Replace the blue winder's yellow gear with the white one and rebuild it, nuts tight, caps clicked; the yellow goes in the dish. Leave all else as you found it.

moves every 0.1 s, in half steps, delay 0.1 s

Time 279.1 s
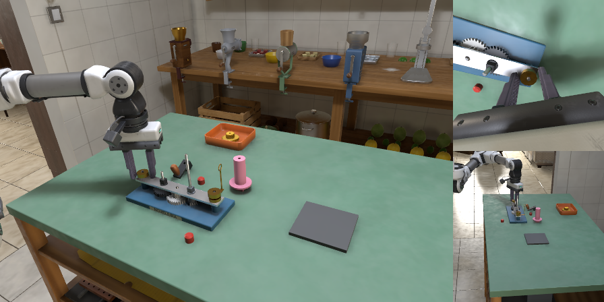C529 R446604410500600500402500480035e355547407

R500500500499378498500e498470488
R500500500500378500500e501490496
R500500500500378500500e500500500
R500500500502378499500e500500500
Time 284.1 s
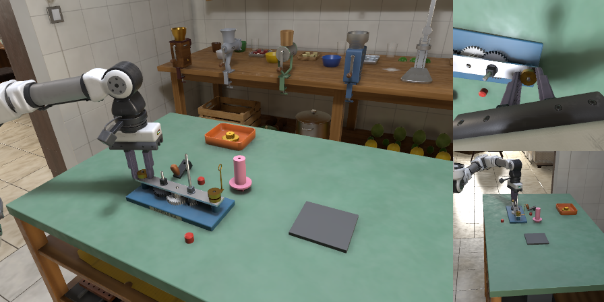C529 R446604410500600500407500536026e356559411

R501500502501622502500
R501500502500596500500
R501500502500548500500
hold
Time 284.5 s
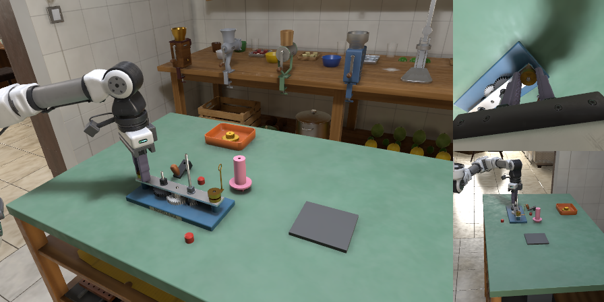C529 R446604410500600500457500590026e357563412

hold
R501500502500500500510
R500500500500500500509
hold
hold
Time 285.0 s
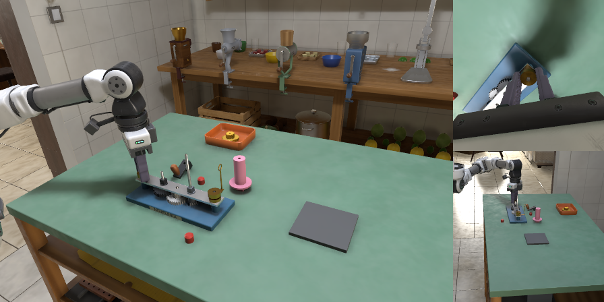C529 R446604410500600500459500591030e357563412

hold
hold
R500500500500492500500
R500500500500450500500
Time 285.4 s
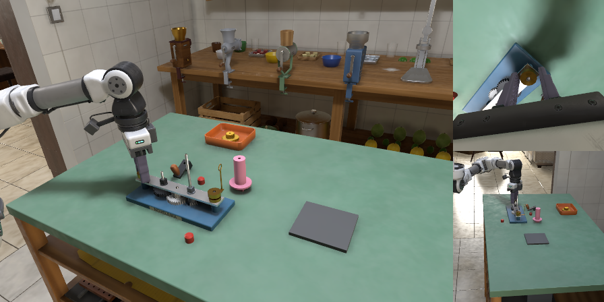C529 R446604410500600500457500590035e357563412

R500500500500406500500
R500500500502382499500e492456488
R500500500500378500500
R500500500500378500500
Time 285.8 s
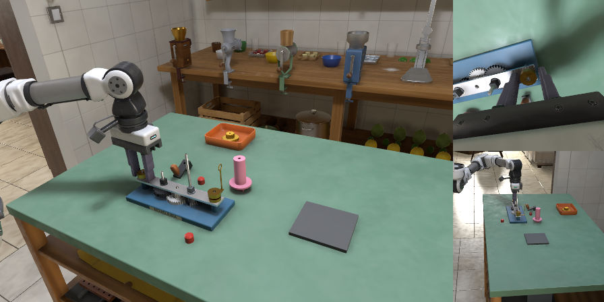C529 R446604410500600500406500534035e356555410

R501500502500378500500
R500500500502378499500
R500498500501378497500
R499500498501378497500
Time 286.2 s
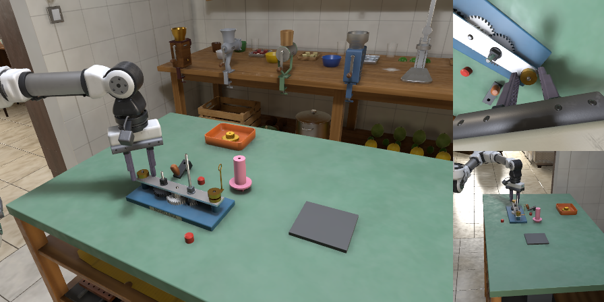C529 R446604410500600500414500449035e355546407

R500500500500378500500e500482494
R500500500500380500500e501492497
R502500499499380498500e501506502
R500500500502378499500e497498499
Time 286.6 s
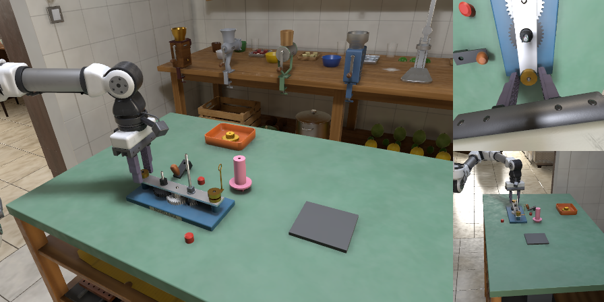C529 R446604410500600500485500401035e355543406

R500500500502378499500e501506502
R500500500500378500500e499496498
R500500500499378498500e503504501
R500500500502378499500e499496498
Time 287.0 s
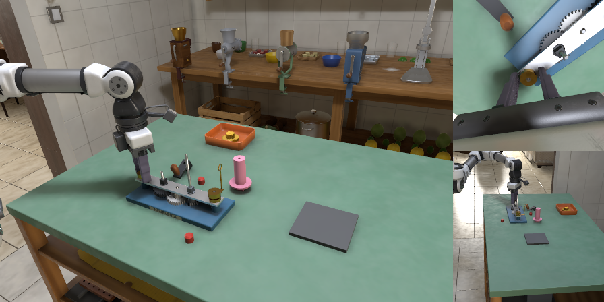C529 R446604410500600500568500427035e355543406

R500500500502378499500e501504502
R500500500500378500500e502496499
R500500500500378500500e499504503
R500500500500378500500e502496499
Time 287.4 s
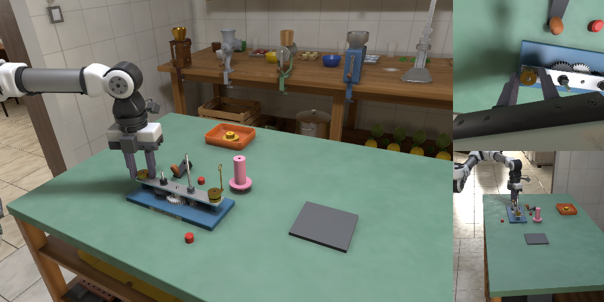C529 R446604410500600500600500506035e355543406

R500500500502378499500e501504502
R500500500502378499500
R500500500500386500500e502472489
R500498500500426500500
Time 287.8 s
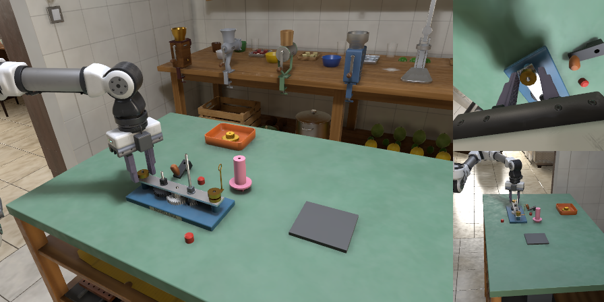C529 R446604410500600500559500580035e356540405

R500500500
R500500500500496500500
hold
R500500500500500500465
hold
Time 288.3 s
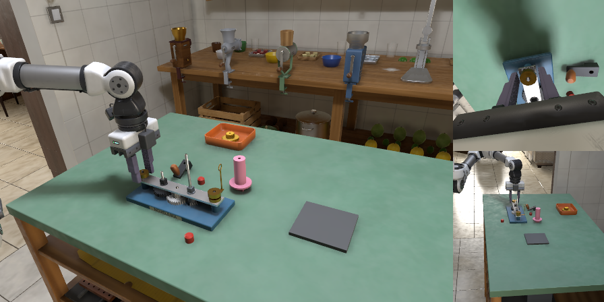C529 R446604410500600500549500587035e356539404

hold
hold
hold
hold
R500500500500508500500
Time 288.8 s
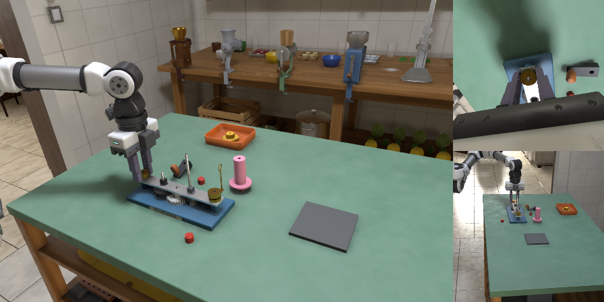C529 R446604410500600500549500587027e356539404

R500500500500550500500
R500500500500596500500
R500500500500618500500e498550520
R500500500498620501500
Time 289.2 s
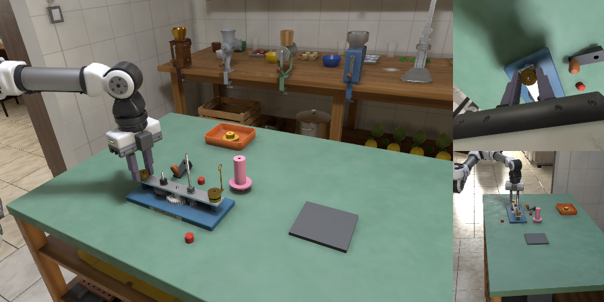C529 R446604410500600500583500556027e355546407

R500500500498622501500
R500500500498622501500
R500500500500622500500e505546513
R500500500501622502500
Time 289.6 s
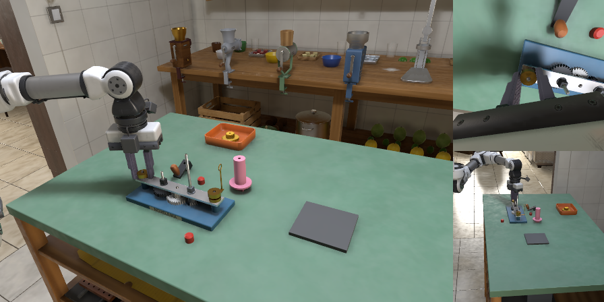C529 R446604410500600500596500472027e355555410

R500500500501622502500e503524508
R500500500500622500500e500502500
R500500500499622503500
R500500500501622502500e500496500
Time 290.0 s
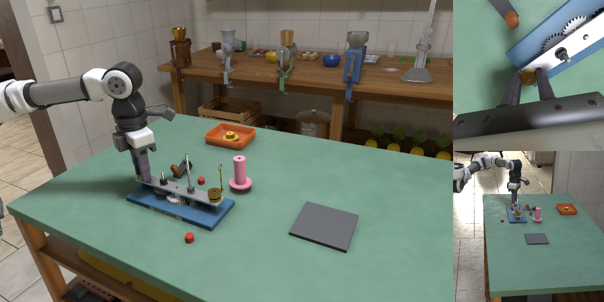C529 R446604410501600500538500408027e356559411

R500500500500622500500e502498499
R500500500500622500500e500502500
R500500500498622501500e497496499
R500500500498622501500
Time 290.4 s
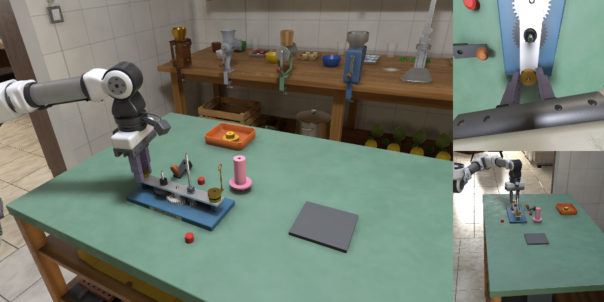C529 R446604410500600500452500412027e356558411

R500500500499622503500e501500502
R500500500499622503500e503496501
R500500500499622503500e501500502
R498500501499622503500e500496500
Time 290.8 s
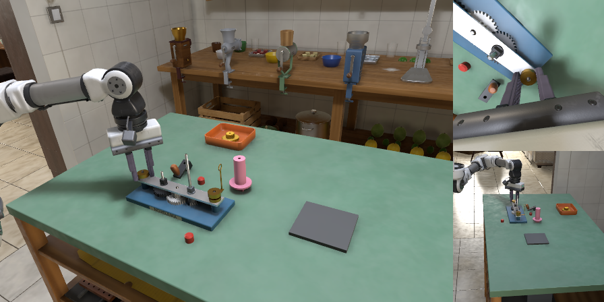C529 R446604410501600500402501481027e356559411

R498500501499622503500e503500501
R500500500501622502500e502492499
R500500500501622502500e500494500
R500500500501614502500
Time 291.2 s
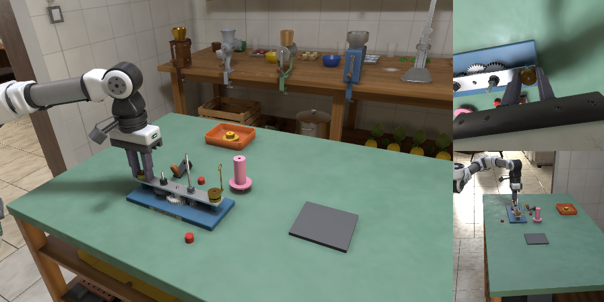C529 R446604410500600500424501565027e356558411

R500500500501574502500
hold
hold
hold
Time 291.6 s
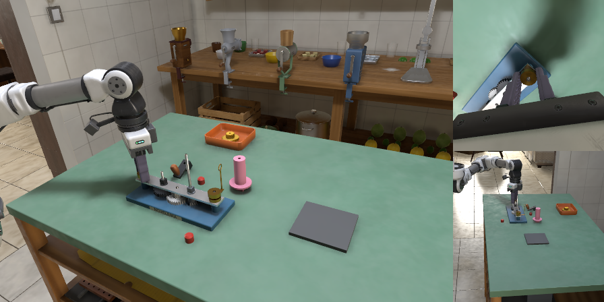C529 R446604410500600500458500591027e356561411

R500500500500500500510
R500500500500500500508
hold
hold
R500500500500474500500
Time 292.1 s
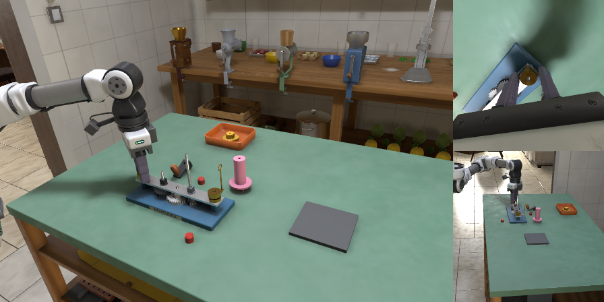C529 R446604410500600500458500591035e356561411

R500500500500426500500
R500500500500392500500
R500500500500380500500
R501500502502378499500e495452485
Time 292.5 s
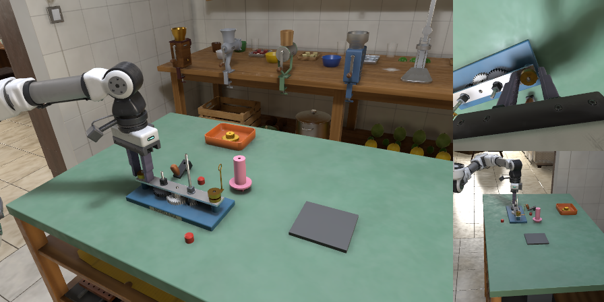C529 R446604410500600500411500545035e356555410

R498500501502378499500
R500500500500378500500
R500500500499378498500
R501500502500378500500e500480494
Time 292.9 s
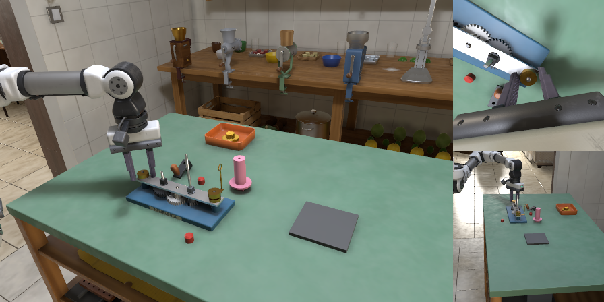C529 R446604410500600500409500459035e355545406

R500500500500378500500e501488496
R500500500500378500500e498504501
R500500500502378499500e497498499
R500500500502378499500e499506503
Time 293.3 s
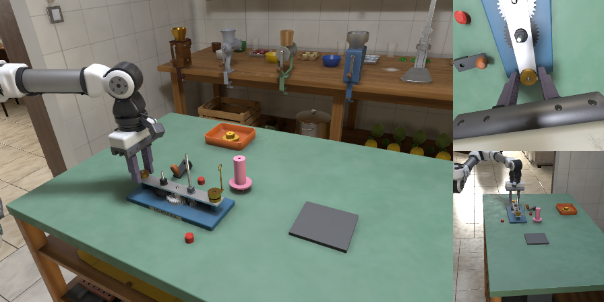C529 R446604410500600500475500403035e355544406

R500500500502378499500e499496498
R500500500499378498500e498506501
R500500500500378500500e497496499
R500500500502378499500e499496498
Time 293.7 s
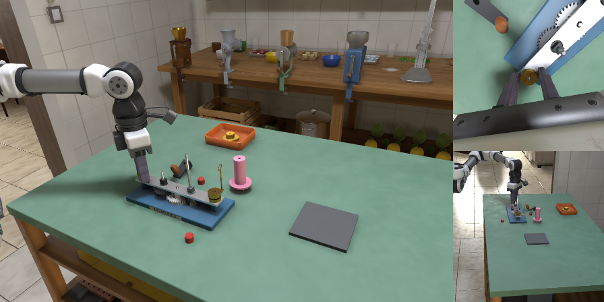C529 R446604410500600500559500420035e355544406

R500500500502378499500e501494497
R500500500502378499500e500500500
R500500500500378500500e500498500
R500500500500378500500e501502502
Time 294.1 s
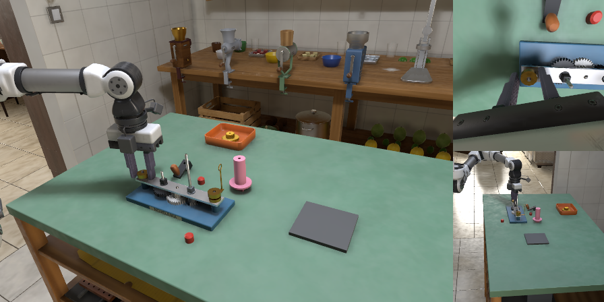C529 R446604410500600500600500496035e355543406

R500500500500378500500e500498500
R500500500502378499500e500500500
R500500500502378499500e500500500
R500500500500404500500
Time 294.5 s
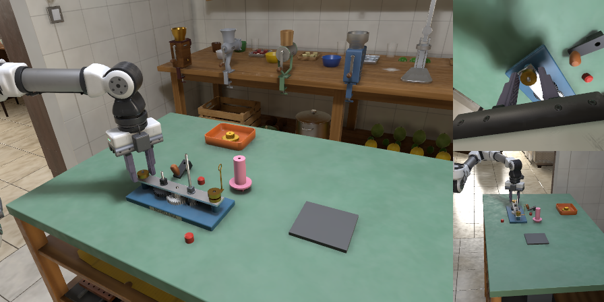C529 R446604410500600500566500575035e355543406

R500500500500452500500
R500500500
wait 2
R500500500500500500465
hold
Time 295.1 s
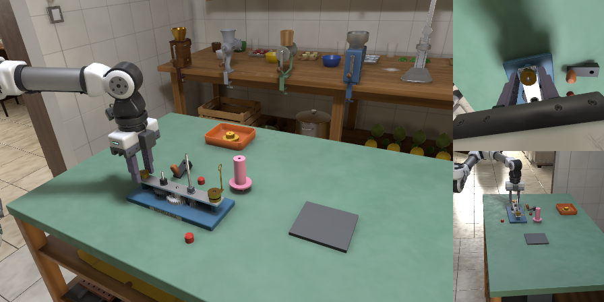C529 R446604410500600500549500587035e355541405

hold
hold
hold
hold
R500500500500526500500
